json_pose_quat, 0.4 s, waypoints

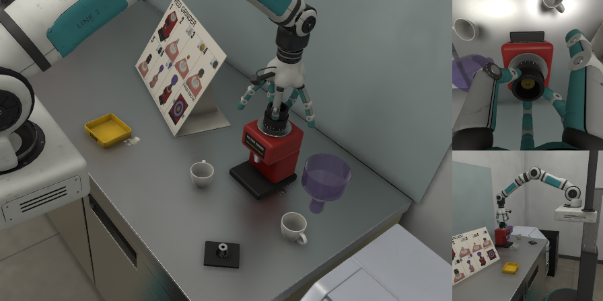R 729 17 246, 0 0 -100, 81 59 0, 47, tips 0 -31 146, 91 -30 144, 19 26 146, -19 25 147, -91 -29 145. Base. Camera -45 -662 975, 50 56 -66, 79 -60 9
{"arm": {"position": [0.729, 0.017, 0.246], "rotation": [0.000, -0.454, -0.891, -0.002], "gripper": 0.047, "thumb": [0.000, -0.031, 0.146], "index": [0.091, -0.030, 0.144], "middle": [0.019, 0.026, 0.146], "ring": [-0.019, 0.025, 0.147], "little": [-0.091, -0.029, 0.145]}, "base": [0.000, 0.000, 0.000]}

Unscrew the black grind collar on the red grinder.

{"arm": {"position": [0.728, 0.017, 0.247], "rotation": [0.002, -0.048, -0.999, -0.001], "gripper": 0.032, "thumb": [0.000, -0.003, 0.131], "index": [0.089, -0.029, 0.145], "middle": [0.004, 0.006, 0.135], "ring": [-0.004, 0.005, 0.134], "little": [-0.090, -0.029, 0.145]}, "base": [0.000, 0.000, -0.001]}
